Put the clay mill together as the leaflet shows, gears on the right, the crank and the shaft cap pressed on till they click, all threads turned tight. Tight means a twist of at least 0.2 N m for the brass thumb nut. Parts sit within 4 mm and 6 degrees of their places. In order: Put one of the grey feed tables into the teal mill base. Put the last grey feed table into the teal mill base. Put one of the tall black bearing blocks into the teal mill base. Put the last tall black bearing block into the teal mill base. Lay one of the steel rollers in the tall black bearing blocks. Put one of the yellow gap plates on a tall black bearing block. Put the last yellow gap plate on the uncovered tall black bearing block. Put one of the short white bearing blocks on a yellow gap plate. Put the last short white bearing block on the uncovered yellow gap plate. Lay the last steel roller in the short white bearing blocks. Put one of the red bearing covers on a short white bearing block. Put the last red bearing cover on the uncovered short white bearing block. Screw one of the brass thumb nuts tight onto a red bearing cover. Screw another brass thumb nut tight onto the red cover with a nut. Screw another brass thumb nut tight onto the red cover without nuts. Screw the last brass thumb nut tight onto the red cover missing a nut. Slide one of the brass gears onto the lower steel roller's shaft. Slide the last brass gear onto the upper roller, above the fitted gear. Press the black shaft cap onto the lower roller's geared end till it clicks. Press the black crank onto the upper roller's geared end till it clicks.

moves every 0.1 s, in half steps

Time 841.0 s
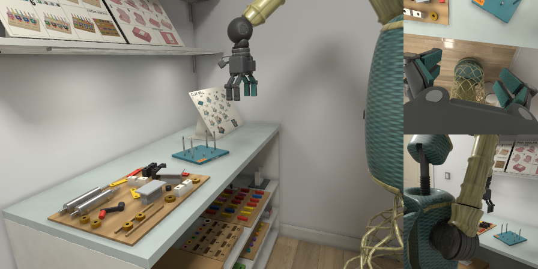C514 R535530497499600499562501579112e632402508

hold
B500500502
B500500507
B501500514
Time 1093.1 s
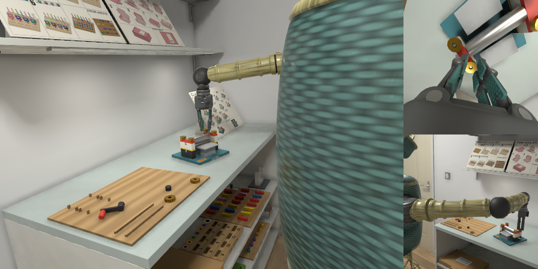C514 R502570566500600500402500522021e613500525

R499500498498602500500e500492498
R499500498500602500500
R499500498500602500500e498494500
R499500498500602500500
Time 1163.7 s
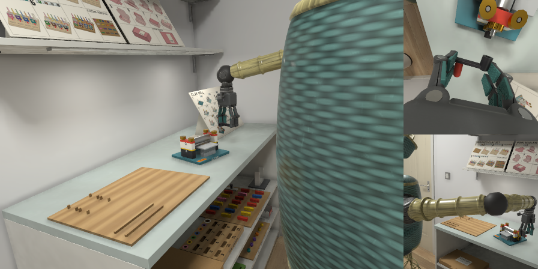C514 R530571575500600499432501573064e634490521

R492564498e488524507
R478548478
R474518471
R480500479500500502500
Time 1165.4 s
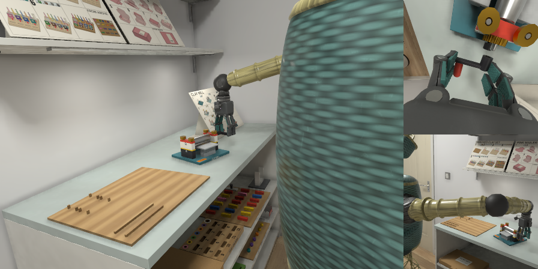C514 R525579571500600499431500573064e630493522

R489506493
hold
hold
R499498498
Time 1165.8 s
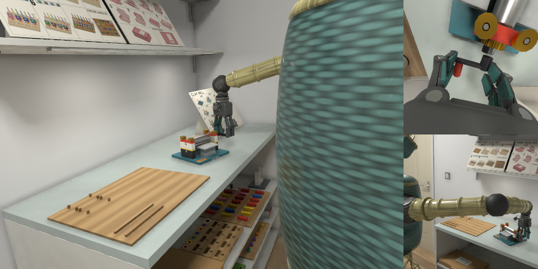C514 R524580570500600500431500573064e629493522

hold
R497498497
R495496497
R493496494
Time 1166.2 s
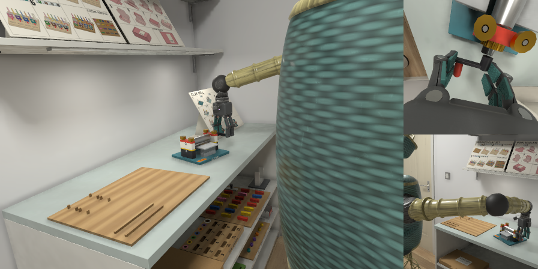C514 R523580569500600500431500573064e629493522

R492498492
R492500490
R492498490
R492500492
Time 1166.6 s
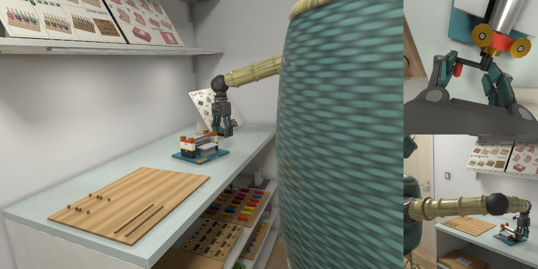C514 R522580568500600500431500573064e628492522

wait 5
R500502500
hold
hold
R497502497
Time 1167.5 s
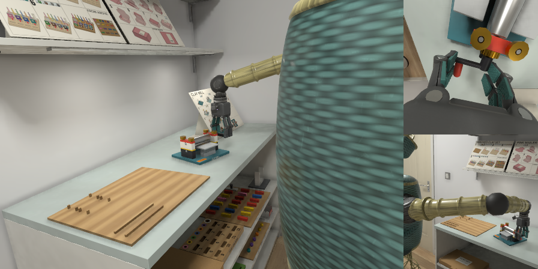C514 R521580567500600500431500573064e628492522

R494502492
hold
R493502494
R495502495
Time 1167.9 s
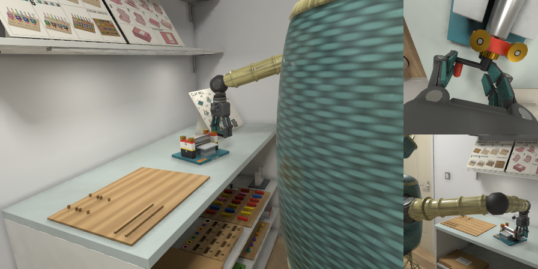C514 R521580567500600500432500573064e627492522

hold
R497502495
R500502500e504510501
R505502503
R505502503
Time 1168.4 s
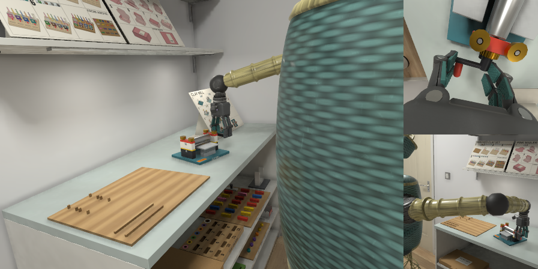C514 R521580567500600500432500573064e627493522

R503502503
R503502503
hold
R506502501500498500512
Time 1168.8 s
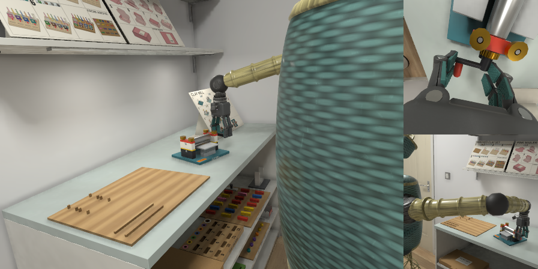C514 R521580567500600500432500573065e628493522

hold
R502500500
hold
R494496499
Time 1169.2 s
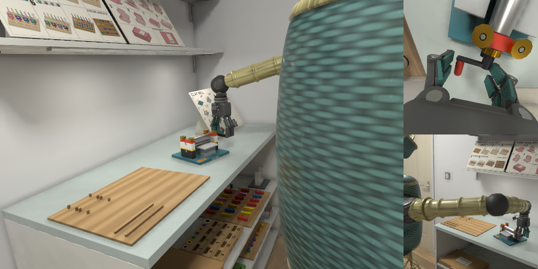C514 R522580568500600500431500573076e628493522

R500482502
R506470508
R504466519
R497476528
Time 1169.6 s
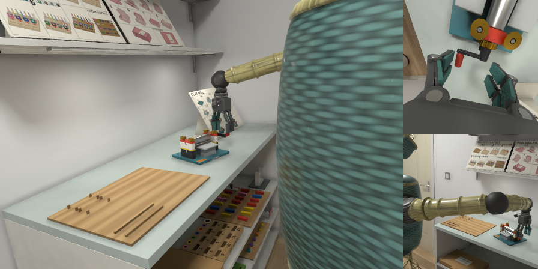C514 R522574571500600500431500572076e628491522

R494500523
R494522515
R499534504e495520505
R500536500
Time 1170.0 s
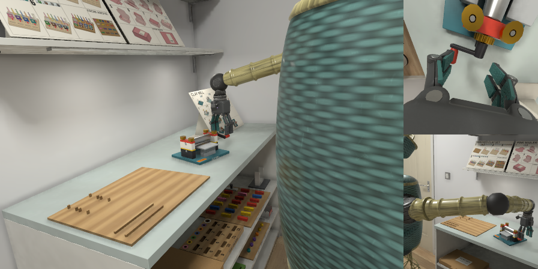C514 R522579574501600500431501572076e626493522

R500536502
R490534506
R485532513
R482528516
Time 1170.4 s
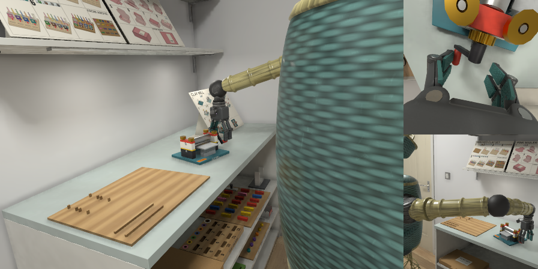C514 R520586576500600500431500572076e623496523

R486522515
R489514512
R489508510
R486508507e487514503
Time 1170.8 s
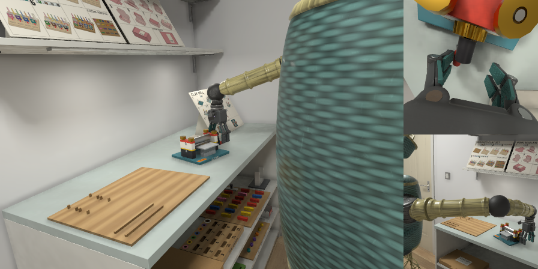C514 R517590579500600500431500572076e618497524

R486508509
R489506510
R493502504
hold
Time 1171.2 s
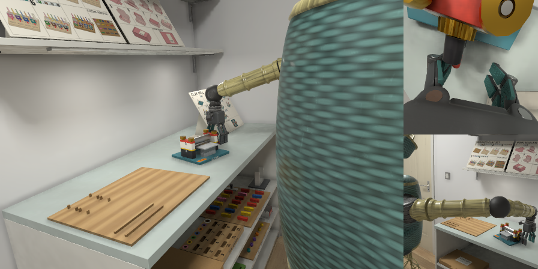C514 R515591580500600500431500572076e615499524

hold
R500498500
hold
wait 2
R500496500
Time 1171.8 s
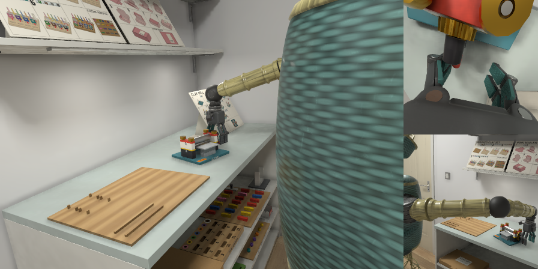C514 R515591580500600500431500572076e615499524

hold
hold
hold
R509488490
R518474484
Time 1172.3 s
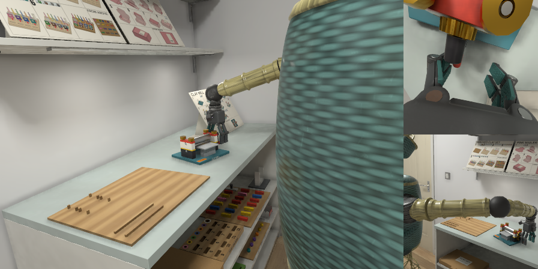C514 R516590580500600500431500572076e616499524

R525448489
R526428502
R525416508e531470491
R524420510e529480492
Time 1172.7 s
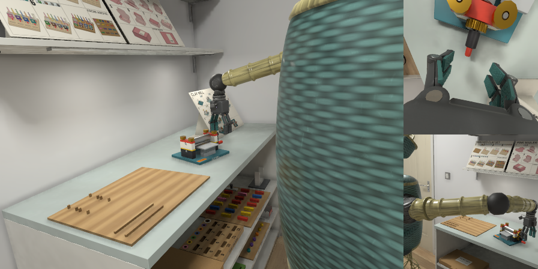C514 R521576580500600500431500572076e624492523

R521434507
R515452506
R510476502
hold
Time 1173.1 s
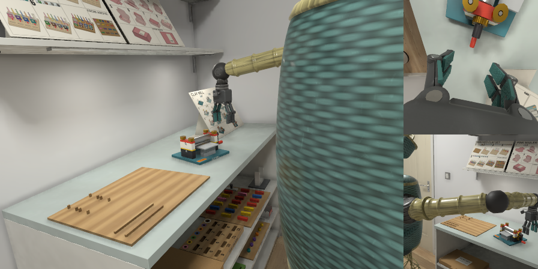C514 R525566581500600500431500572076e627489521

R500498500
hold
hold
hold
R497500497
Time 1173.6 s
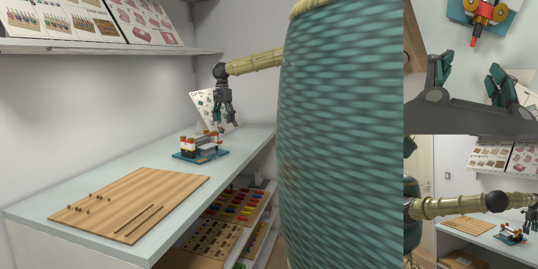C514 R525566581500600500431500572076e627489521

R495500497
hold
hold
hold
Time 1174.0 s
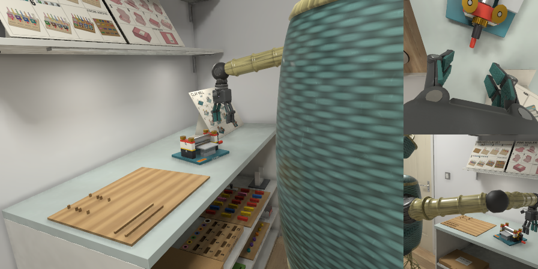C514 R525566581500600500431500572076e627489522

hold
hold
hold
hold
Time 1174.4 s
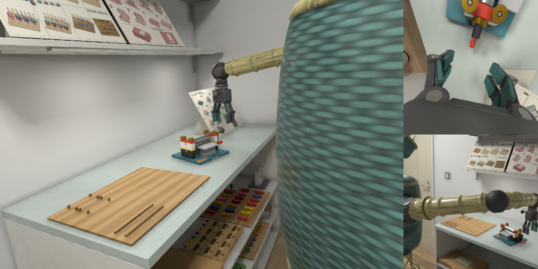C514 R525566581500600500431500572076e627489522

hold
hold
hold
hold
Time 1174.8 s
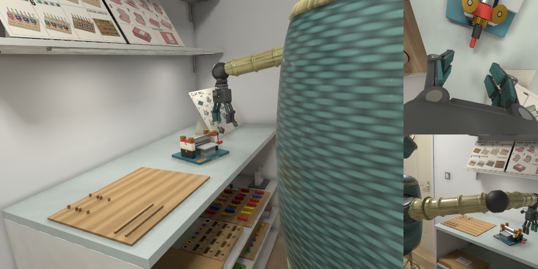C514 R525566581500600500431500572076e627489522

done
